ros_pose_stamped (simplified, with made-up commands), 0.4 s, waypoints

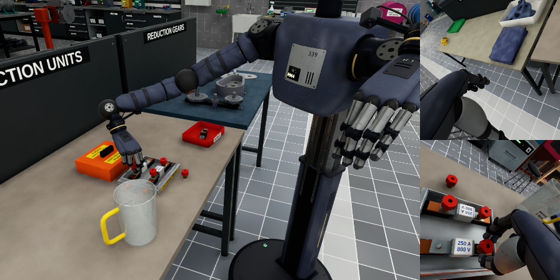R 569 -329 61, 0 0 -100, -18 98 0, 26, tips 15 26 125, 24 66 126, 6 68 125, -10 40 66, -21 39 59. L 440 370 446, 0 0 -100, -100 0 0, 96, tips 15 12 123, 21 -106 124, 4 -106 125, -13 -107 122, -28 -104 102. Base. Camera 864 549 659, -51 -71 -48, -82 58 2
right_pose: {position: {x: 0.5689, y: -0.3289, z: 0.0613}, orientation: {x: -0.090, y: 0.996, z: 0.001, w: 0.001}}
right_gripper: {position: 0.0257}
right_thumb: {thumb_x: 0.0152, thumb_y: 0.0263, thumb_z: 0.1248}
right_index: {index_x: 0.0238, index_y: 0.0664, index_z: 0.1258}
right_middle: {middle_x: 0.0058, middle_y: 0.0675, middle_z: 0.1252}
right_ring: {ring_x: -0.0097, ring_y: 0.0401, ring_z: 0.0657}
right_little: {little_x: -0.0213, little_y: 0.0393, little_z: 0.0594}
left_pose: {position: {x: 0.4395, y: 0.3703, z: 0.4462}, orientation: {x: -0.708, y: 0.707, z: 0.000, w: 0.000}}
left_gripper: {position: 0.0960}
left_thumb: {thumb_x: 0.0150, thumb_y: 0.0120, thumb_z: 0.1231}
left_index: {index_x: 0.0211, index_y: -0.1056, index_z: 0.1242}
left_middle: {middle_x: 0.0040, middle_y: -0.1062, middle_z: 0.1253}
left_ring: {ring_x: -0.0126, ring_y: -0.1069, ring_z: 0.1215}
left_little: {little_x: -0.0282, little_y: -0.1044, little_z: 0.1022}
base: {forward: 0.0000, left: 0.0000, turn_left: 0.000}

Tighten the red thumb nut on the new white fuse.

right_pose: {position: {x: 0.5679, y: -0.3290, z: 0.0607}, orientation: {x: 0.048, y: 0.999, z: -0.004, w: 0.001}}
right_gripper: {position: 0.0197}
right_thumb: {thumb_x: 0.0153, thumb_y: 0.0279, thumb_z: 0.1239}
right_index: {index_x: 0.0238, index_y: 0.0647, index_z: 0.1249}
right_middle: {middle_x: 0.0058, middle_y: 0.0608, middle_z: 0.1252}
right_ring: {ring_x: -0.0097, ring_y: 0.0401, ring_z: 0.0654}
right_little: {little_x: -0.0211, little_y: 0.0394, little_z: 0.0594}
left_pose: {position: {x: 0.4388, y: 0.3703, z: 0.4464}, orientation: {x: -0.707, y: 0.707, z: 0.000, w: 0.000}}
base: {forward: 0.0001, left: -0.0001, turn_left: 0.000}
